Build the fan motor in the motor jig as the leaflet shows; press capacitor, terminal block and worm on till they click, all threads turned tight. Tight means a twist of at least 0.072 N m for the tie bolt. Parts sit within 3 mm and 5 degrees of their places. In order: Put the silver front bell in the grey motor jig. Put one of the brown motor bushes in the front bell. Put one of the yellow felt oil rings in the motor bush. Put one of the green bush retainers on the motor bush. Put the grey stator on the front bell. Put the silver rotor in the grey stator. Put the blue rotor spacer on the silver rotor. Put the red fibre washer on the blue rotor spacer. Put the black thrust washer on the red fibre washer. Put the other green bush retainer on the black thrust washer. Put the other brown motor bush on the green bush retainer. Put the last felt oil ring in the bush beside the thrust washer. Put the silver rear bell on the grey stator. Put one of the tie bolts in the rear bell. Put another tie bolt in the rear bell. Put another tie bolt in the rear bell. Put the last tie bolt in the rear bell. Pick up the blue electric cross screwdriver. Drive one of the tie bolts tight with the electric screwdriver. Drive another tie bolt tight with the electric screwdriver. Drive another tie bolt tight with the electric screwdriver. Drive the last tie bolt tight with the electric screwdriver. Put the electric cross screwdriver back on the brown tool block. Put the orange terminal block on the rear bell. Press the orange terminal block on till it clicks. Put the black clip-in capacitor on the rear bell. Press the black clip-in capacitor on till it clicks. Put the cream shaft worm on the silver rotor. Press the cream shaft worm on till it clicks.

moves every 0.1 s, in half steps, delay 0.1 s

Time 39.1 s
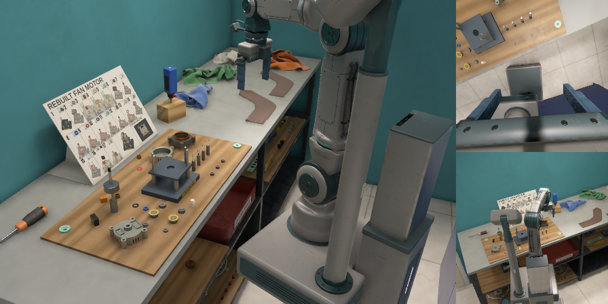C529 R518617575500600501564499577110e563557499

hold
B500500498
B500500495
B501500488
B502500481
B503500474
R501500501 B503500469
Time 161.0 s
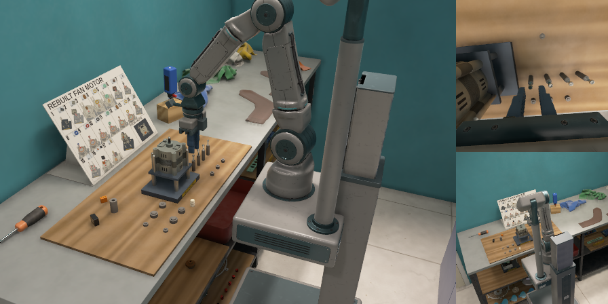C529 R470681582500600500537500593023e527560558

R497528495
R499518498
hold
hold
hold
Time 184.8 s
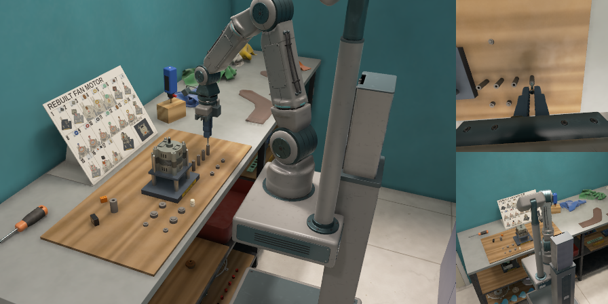C529 R481679609500600500536500593008e528561567

R491438478
R483446457
R476448434
R471446419
R469442411
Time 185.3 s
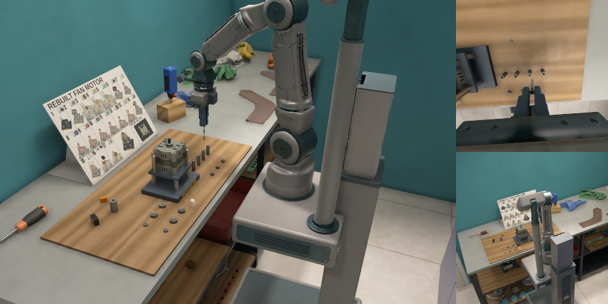C529 R477664600500600500537500593008e536558557

R466442410
R466442410
R467442411
R467442411
R467446411
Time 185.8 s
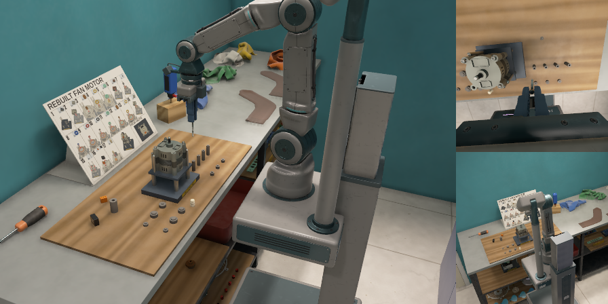C529 R469650577500600500537500593008e544557548

R464458406
R465474403
R466488410
R471498423
R478508442
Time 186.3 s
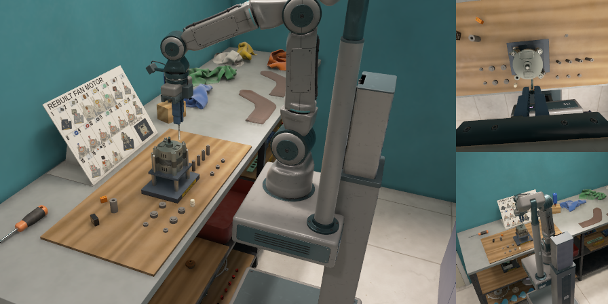C529 R461642554500600500537500593008e545557546

R484516459
R491514478
R498506492500500500500
hold
hold
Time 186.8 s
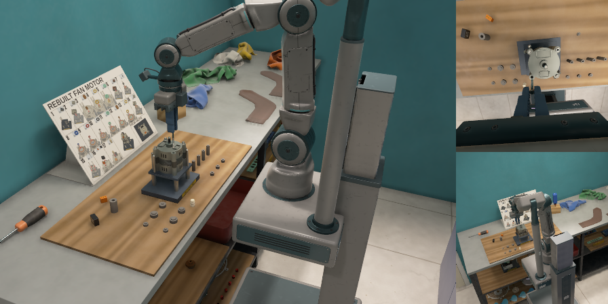C529 R458644546500600500537500593008e541557546

hold
R498512501
R499522498
R499526498
R500522500
R500524500
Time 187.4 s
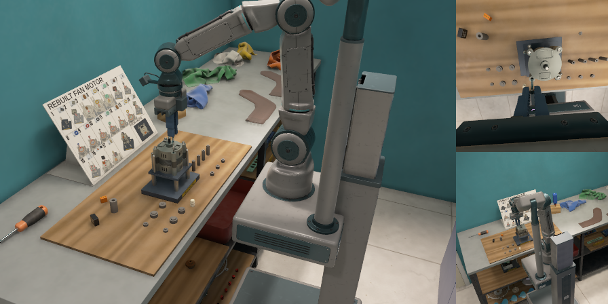C529 R458648546500600500537500593008e540557547

R500530500
R500536500
R500538500
R500538500
R500534500
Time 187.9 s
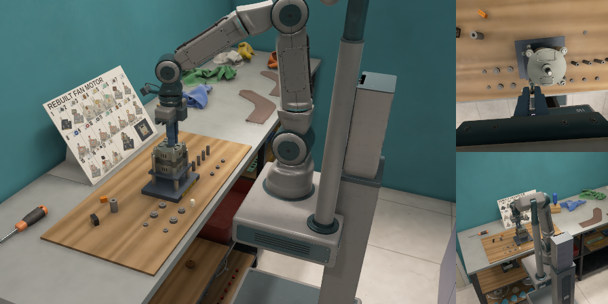C529 R458657546500600500537500593008e536557548

R500528500
R501520502
R500510500
hold
hold
